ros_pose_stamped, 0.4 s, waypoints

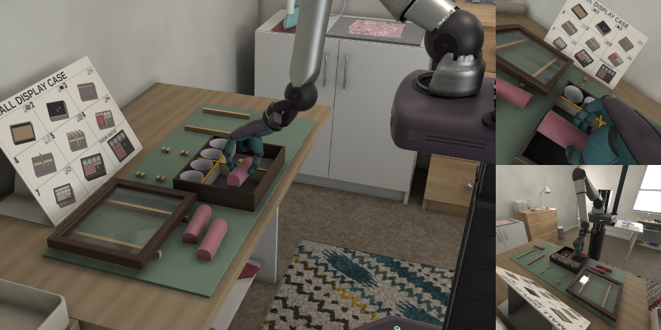R 497 64 886, 8 13 -99, 100 1 8, 28, tips 15 25 124, 23 68 125, 6 68 125, -10 43 56, -22 42 51. Base. Camera 55 1248 1599, 30 -82 -49, -94 -34 0
pose: {position: {x: 0.4974, y: 0.0638, z: 0.8864}, orientation: {x: -0.699, y: -0.711, z: -0.072, w: 0.018}}
gripper: {position: 0.0283}
thumb: {thumb_x: 0.0151, thumb_y: 0.0251, thumb_z: 0.1240}
index: {index_x: 0.0234, index_y: 0.0684, index_z: 0.1254}
middle: {middle_x: 0.0065, middle_y: 0.0683, middle_z: 0.1249}
ring: {ring_x: -0.0099, ring_y: 0.0426, ring_z: 0.0558}
little: {little_x: -0.0218, little_y: 0.0415, little_z: 0.0512}
base: {forward: 0.0000, left: 0.0000, turn_left: 0.000}

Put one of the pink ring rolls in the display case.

pose: {position: {x: 0.4971, y: 0.0601, z: 0.8753}, orientation: {x: -0.699, y: -0.712, z: -0.068, w: 0.009}}
gripper: {position: 0.0136}
thumb: {thumb_x: 0.0158, thumb_y: 0.0358, thumb_z: 0.1214}
index: {index_x: 0.0228, index_y: 0.0629, index_z: 0.1242}
middle: {middle_x: 0.0063, middle_y: 0.0628, middle_z: 0.1231}
ring: {ring_x: -0.0100, ring_y: 0.0429, ring_z: 0.0557}
little: {little_x: -0.0214, little_y: 0.0415, little_z: 0.0511}
base: {forward: 0.0001, left: 0.0000, turn_left: 0.000}
